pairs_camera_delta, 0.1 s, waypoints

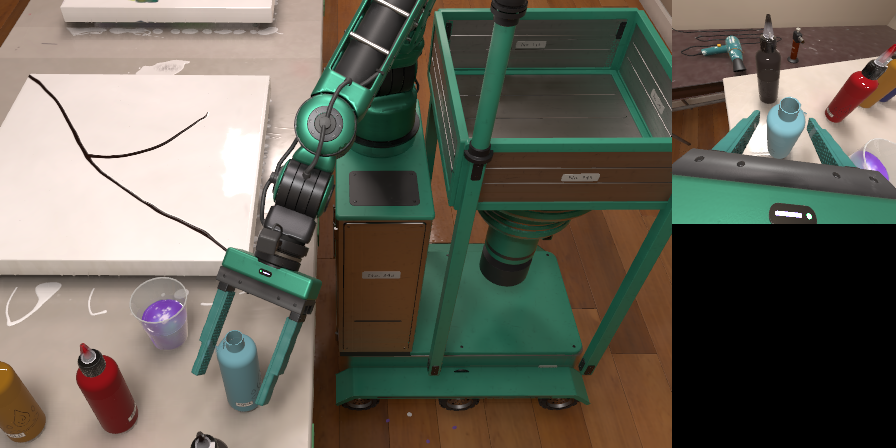R -139 209 863, -35 94 -2, -90 -33 29, 88. Camera 856, 1 -68 -74

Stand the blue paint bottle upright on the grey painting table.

position x=+19 y=-63 z=-14 rotation rx=+0.0 ry=+0.0 rz=+0.1
